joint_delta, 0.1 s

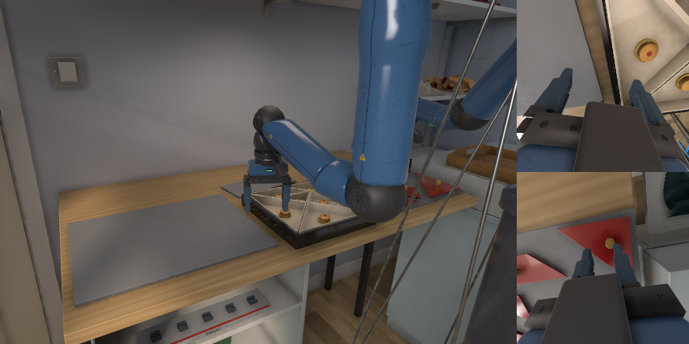R joints 14 36 56 8 -78 -27, 683 -333 61, 26 7 -96, 22 -97 -1, 32. L joints 19 -12 122 1 -110 -28, 340 305 67, 0 -1 -100, -15 -99 1, 88. Torso joints 734. Base. Camera -404 554 438, 90 -27 -33, -28 -96 3

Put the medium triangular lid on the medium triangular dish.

R509518460511533474500 L600549456494497398506 B500500500
